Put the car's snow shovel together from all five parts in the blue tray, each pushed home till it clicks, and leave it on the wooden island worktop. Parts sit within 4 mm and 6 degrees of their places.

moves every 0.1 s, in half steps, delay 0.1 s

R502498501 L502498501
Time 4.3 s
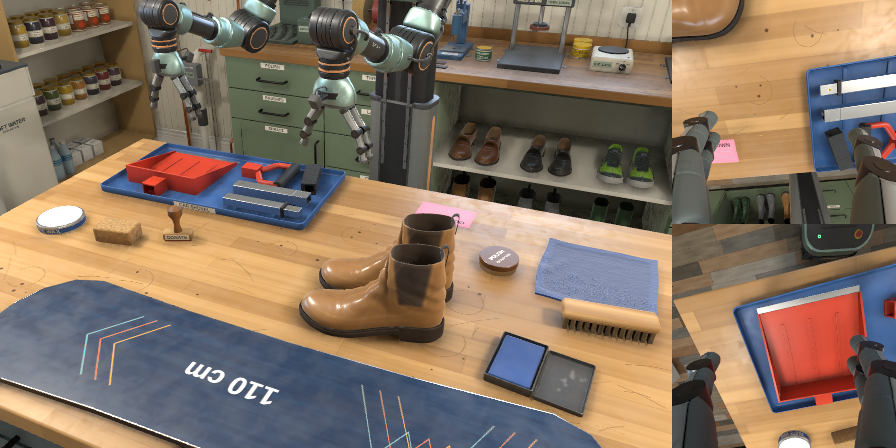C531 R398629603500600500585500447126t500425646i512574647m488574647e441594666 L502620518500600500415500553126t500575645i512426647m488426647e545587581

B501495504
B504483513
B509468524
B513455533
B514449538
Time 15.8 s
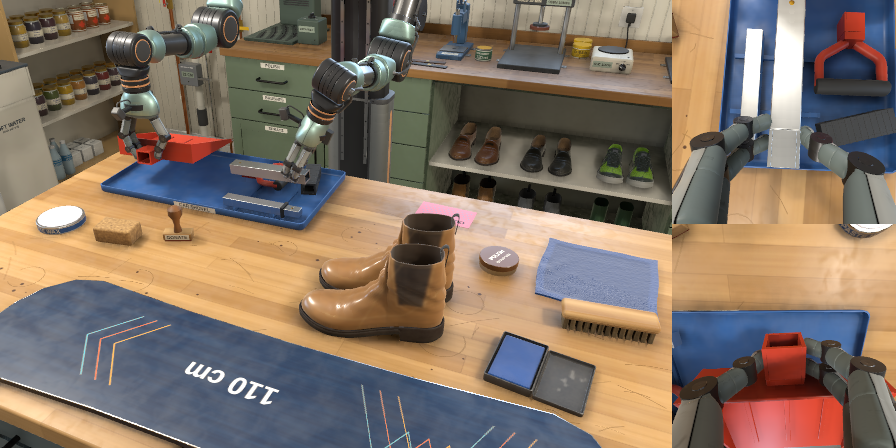C531 R395636553500600500403500525031t500476644i512524646m488524646e427582626 L479642538462592514534500594023t500521644i512481646m488481646e535596602

R537428469504442501500 L492470475499496498500
R539426469504436501500 L491468471499496498500
R541436470504434501500 L490464468497496497500
R541454470503432503500 L492462467497494497500
R541476472505434503500 L492460469497494497500
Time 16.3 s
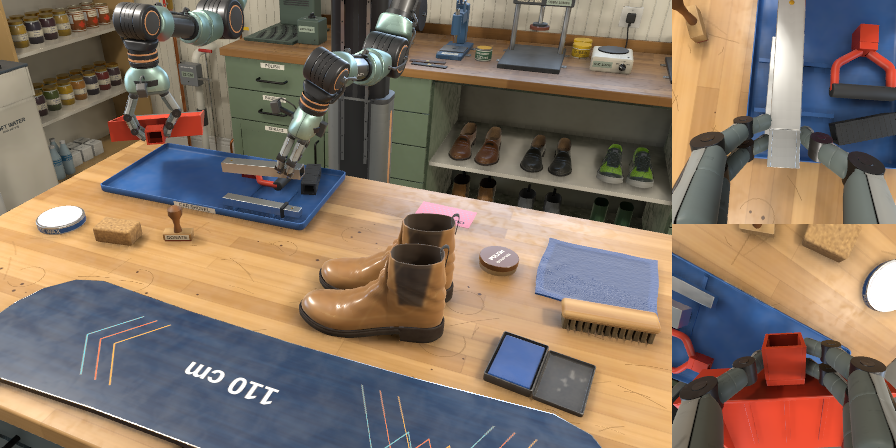C531 R405619544498600502405498469031t500476644i512524646m488524647e433574617 L477635530465593511531501595023t500521644i512481646m488481646e531591594

R543494472505434503500 L491458471497496497500
R542510476505438503500 L491460473497496497500
R537518479505442503500 L493462473497496497500
R533518484505450503500 L494464478499496498500
R530514487503458503500 L490468483499496498500
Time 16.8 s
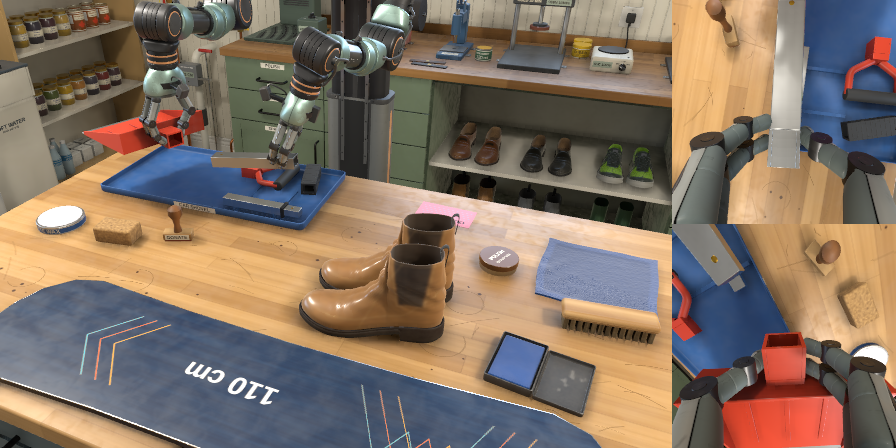C531 R415621537493600504438499422031t500476644i512524646m488524647e439568612 L474625521468594507527502596023t500521644i512481646m488481646e528584587

R523512492501466502500 L487470488499496498500
R520506495501474502500 L483476495t500466482
R515502500501480502500 L481484503498498499500
R508500500501488502500 L479492509
L482496512
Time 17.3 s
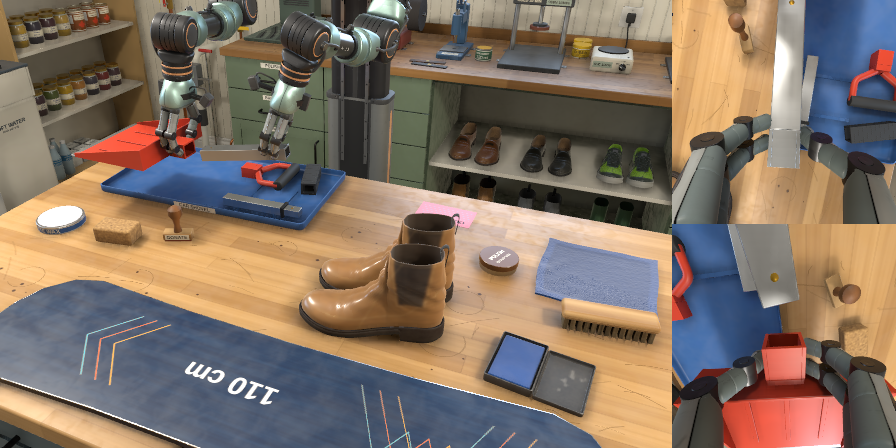C531 R420625534491600503461499408031t500476644i512524646m488524647e442567611 L470619519469595505524503597023t500521644i512481646m488481646e524580585

R503496505499498502500 L485496508
L490496508
Rt500534483m500470487 L494496507
L498498506
hold
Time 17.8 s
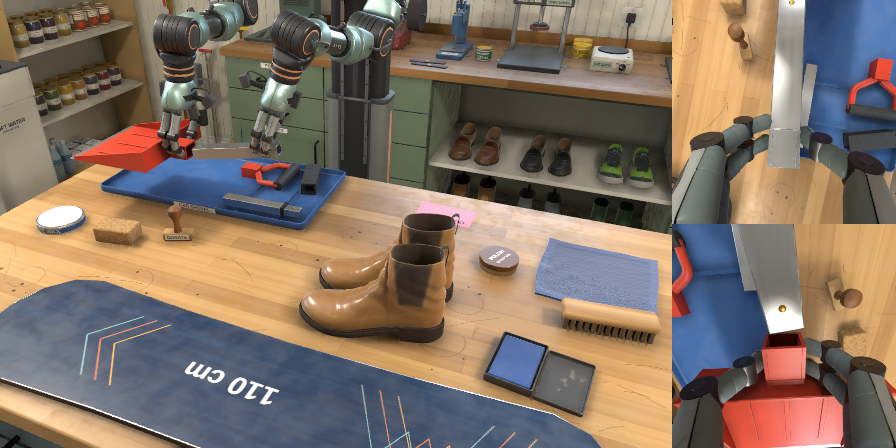C531 R421625534491600503463499407031t500476644i512524646m488524647e442567611 L466619520469595505524503597023t500521644i512481646m488481646e522580586

hold
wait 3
R500494506
L503496505
hold
hold
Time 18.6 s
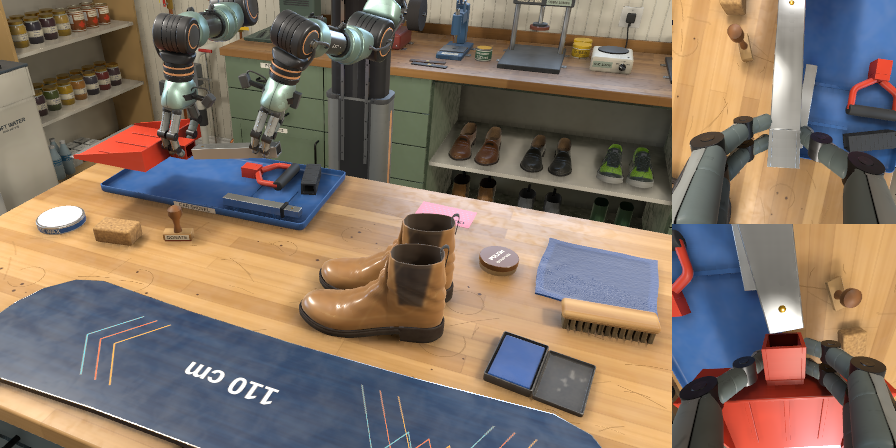C531 R420625534491600503463499407031t500476644i512524646m488524647e442567611 L466619520469595505524503597023t500521644i512481646m488481646e522580586

hold
L492496506502500499500
L485496508503500497500
L488496507
L492496508
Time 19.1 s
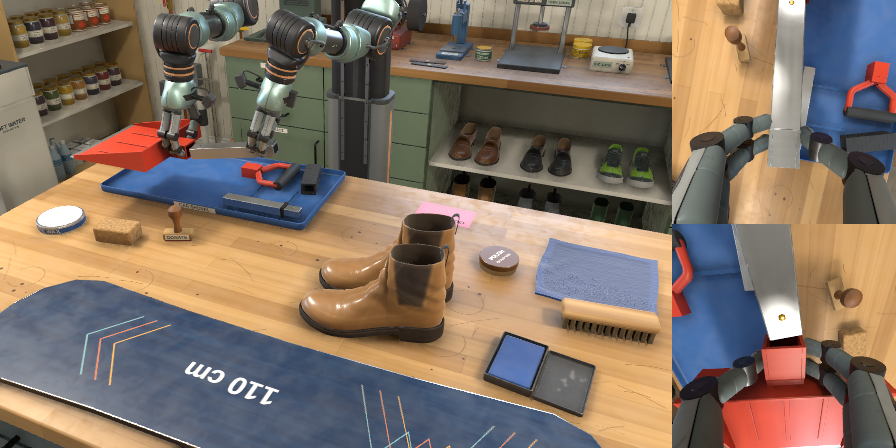C531 R420625534491600503462499407031t500476644i512524646m488524647e442567611 L464619521471595506524501597023t500521644i512481646m488481646e520578586

hold
L501494504
L501490502i500529486
L501486502
L500490506
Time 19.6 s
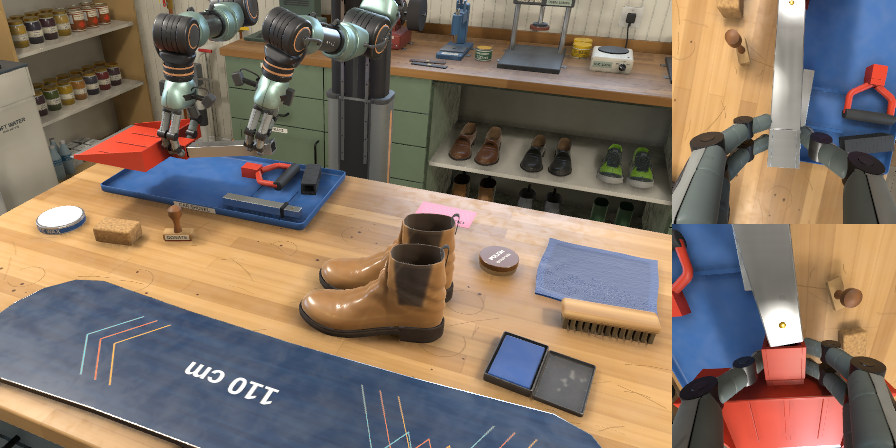C531 R421625534491600503463499407031t500476644i512524646m488524647e442567611 L463618521471595506524501597023t500521644i512481646m488481646e520578586

L502494509
L504496509
L504496509
L497498510
L492500508
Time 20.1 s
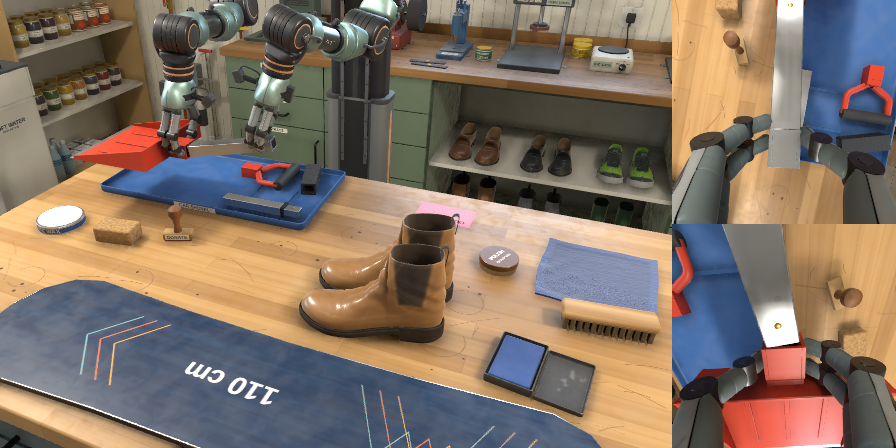C531 R420625534491600503463499407031t500476644i512524646m488524647e442568611 L463617523471595506524501597023t500521644i512481646m488481646e519579587

L488510497502506507500
L488520484505514514500
L491524479505518518500
L493522479505516518500
L495516486503512513500
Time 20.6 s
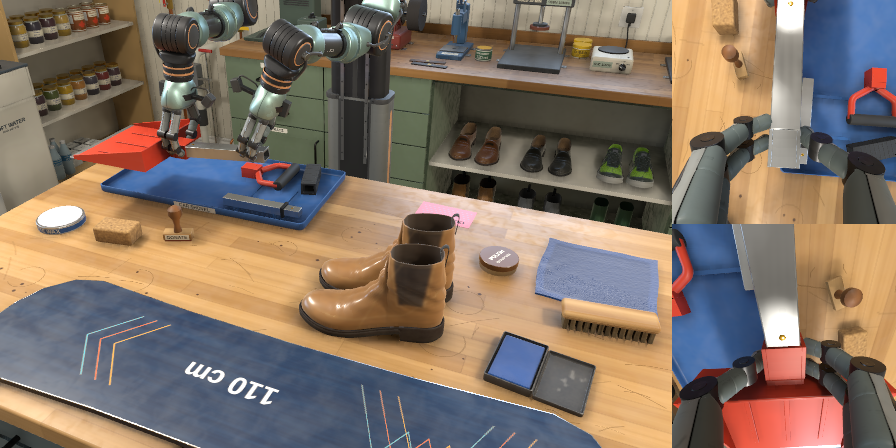C531 R420625534491600503463499407031t500476644i512524646m488524647e442567611 L460623519462591514535500594023t500521644i512481646m488481646e522574581

L495506497502506507500
L495500503501502504500
L498496506499502502500
L501496504
hold
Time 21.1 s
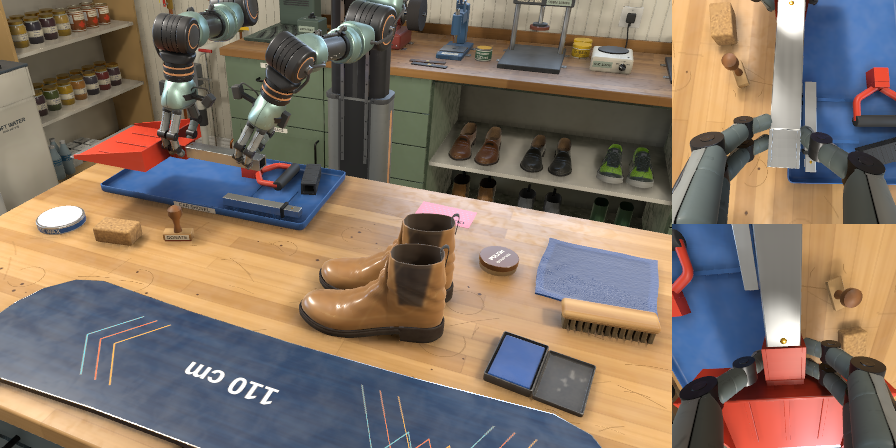C531 R420625534491600503463499407031t500476644i512524646m488524647e442568611 L458624518459590516538501593023t500521644i512481646m488481646e522572578

Rt500534484i500472489m500470486
R503496503 L501498504
R510496501 L494496509
R517496498 L487496511
R517494498 L485496510
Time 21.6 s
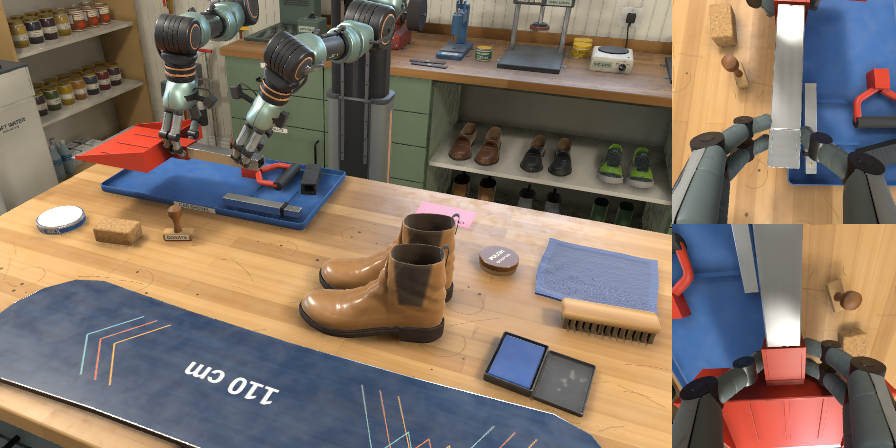C531 R422625533491600503463499407031t500476645i512524646m488524646e443567611 L457624518459590516538501593023t500521644i512481646m488481646e521571579

R515494500 L487498509
R519496499 L487498511
R524496496 L482496514
L481494516
Rt500535482m500472488
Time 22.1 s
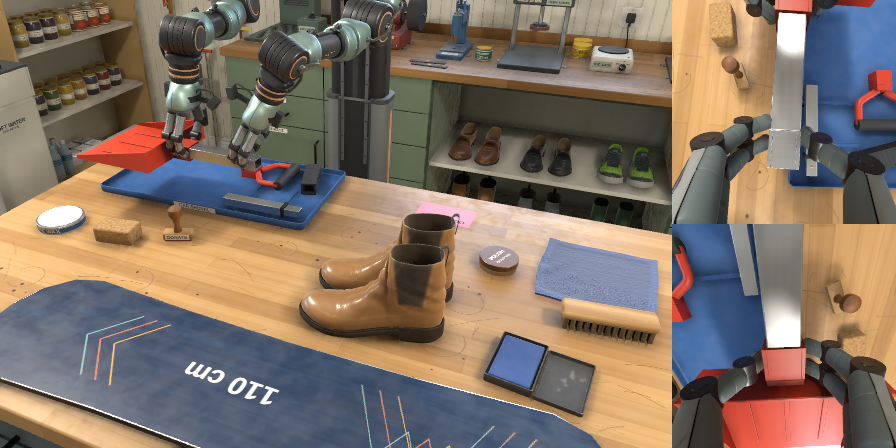C531 R423625533489599504462499408031t500476645i512524646m488524646e444565610 L456625518461591515538501593023t500521644i512481646m488481646e520570578

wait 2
R523494498 L481496518
R526494497 L479496517
L477496517
R528492497 L476496518
hold
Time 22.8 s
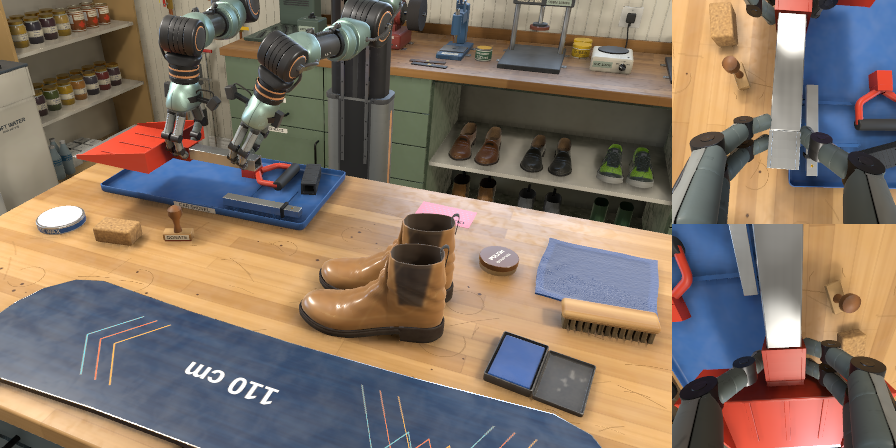C531 R423625533489599504462499408031t500476644i512524646m488524647e444565610 L456625518461591515537501593023t500521644i512481646m488481646e520570578

R530494498499498498500
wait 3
R530492496 L476494518
L474494520
R533492494
hold
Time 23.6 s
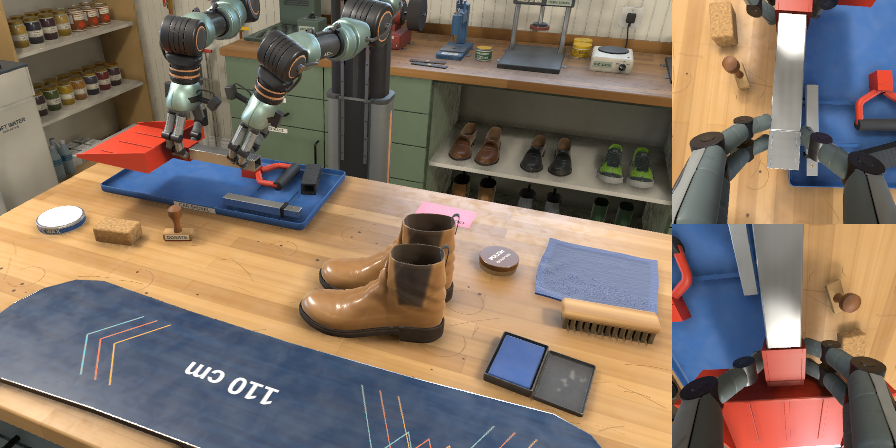C531 R423625533488599504461499408031t500476644i512524646m488524647e444565610 L456625518461591515537501593023t500521644i512481646m488481646e520570578

hold
R530492496
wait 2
R525492499 L481496518
R518492501 L488496515
R514494504 L492496512
R507494506 L497496510
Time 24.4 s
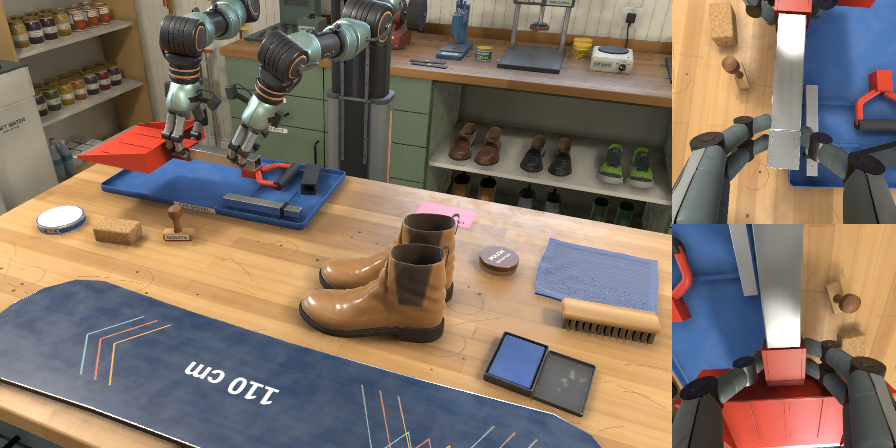C531 R423625533489599503462499408031t500476644i512524646m488524646e444566610 L456625518460590515538501593023t500521644i512481646m488481646e521570579

R500494506 L502496507
R495496509 L507498504
R495496509 L508498502
R496496507
hold
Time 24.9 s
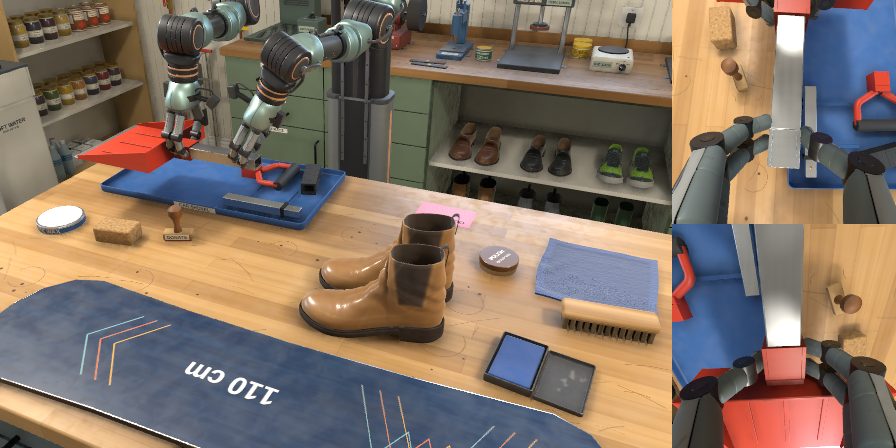C531 R423625533491600503462499407031t500476644i512524646m488524646e443567611 L456624519459590516538501592023t500521644i512481646m488481646e521571579

hold
Lt500481493i500515495m500515495
R497494505 L506498502t500501500i500501500m500501500
Lt500501500i500499500m500499500
R499494504 L503496503t500502500i500498500m500498500
Lt500502500i500496500m500496500
L503492503t500504500i500493500m500493500
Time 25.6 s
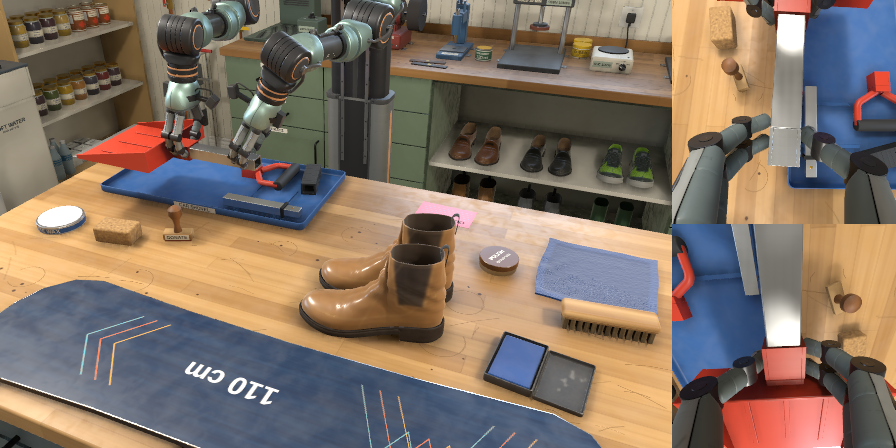C531 R422625533490599503462499407031t500476644i512524646m488524646e443566611 L456624519459590516538501593029t500525645i512478647m488478647e521571579

R501496504 L505470503t500505501
L510450501496506499500t500503501m500496500
L535466493486526496500
L562498486477546492500
R503496505499502502500 L579526482474558489500
